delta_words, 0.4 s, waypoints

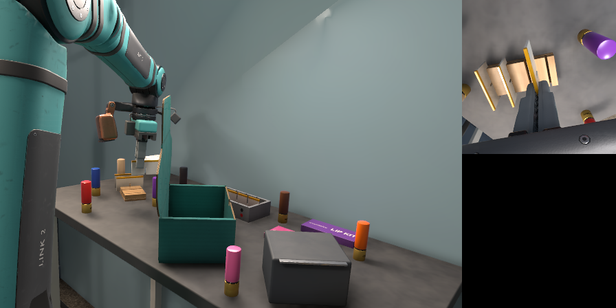R -235 234 983, -7 100 -3, 45 0 -89, 2. Base. Camera 329, 1 19 98, 100 -6 0

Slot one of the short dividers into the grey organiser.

R right 168 up 51 near 37 tipnear 2 ccw 5 tipleft 4 close 2 B500500500
